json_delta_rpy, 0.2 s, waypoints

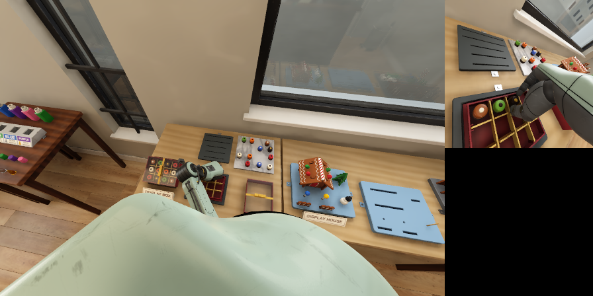R 329 362 51, 0 1 -100, 98 -18 -1, 16, tips 19 31 149, 20 80 150, 8 53 81, -14 50 72. Base. Head 44 56. Camera 81 49 915, 40 39 -83, 69 -72 0

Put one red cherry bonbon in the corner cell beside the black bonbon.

{"arm": {"position": {"x": 0.0, "y": 0.1, "z": 0.5}, "grip": 0.15, "thumb": {"thumb_x": 0.2, "thumb_y": -0.5, "thumb_z": 0.0}, "index": {"index_x": -0.4, "index_y": 0.4, "index_z": 0.0}, "middle": {"middle_x": 0.0, "middle_y": 0.0, "middle_z": 2.4}, "ring": {"ring_x": 0.0, "ring_y": -1.1, "ring_z": 6.2}}, "head": {"pan": -0.2, "tilt": 0.0}}
